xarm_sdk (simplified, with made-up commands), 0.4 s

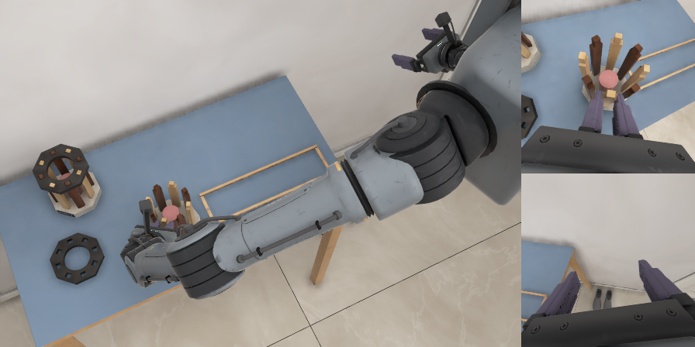R 317 -263 287, 77 -14 -62, -6 -99 15, 94. L 438 459 143, 39 -49 -78, -78 -63 0, 20. Base. Camera -79 687 1493, 30 -33 -90, -70 -71 2
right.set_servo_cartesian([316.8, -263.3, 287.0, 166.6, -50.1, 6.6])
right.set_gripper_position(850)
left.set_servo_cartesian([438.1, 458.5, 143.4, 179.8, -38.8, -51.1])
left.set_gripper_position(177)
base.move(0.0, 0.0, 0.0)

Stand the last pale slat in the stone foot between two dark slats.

left.set_servo_cartesian([438.2, 458.3, 138.3, 180.0, -38.6, -51.2])
left.set_gripper_position(0)
base.move(0.0, 0.1, 0.0)
